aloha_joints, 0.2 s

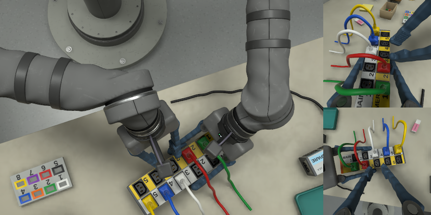R joints 72 13 -84 71 78 -82 74, 694 -11 89, 41 8 -91, 20 -98 0, 28. L joints 60 11 -61 37 114 -63 119, 734 25 34, 24 -67 -70, -97 -20 -14, 77. Camera 690 -20 854, -12 5 -99, 38 93 0
[1.051, 0.197, -1.058, 0.642, 1.991, -1.107, 2.074, 0.62, 1.261, 0.229, -1.467, 1.235, 1.356, -1.429, 1.283, 0.22]

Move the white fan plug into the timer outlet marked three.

[1.050, 0.194, -1.057, 0.636, 1.991, -1.106, 2.068, 0.54, 1.258, 0.213, -1.463, 1.192, 1.354, -1.410, 1.248, 0.22]
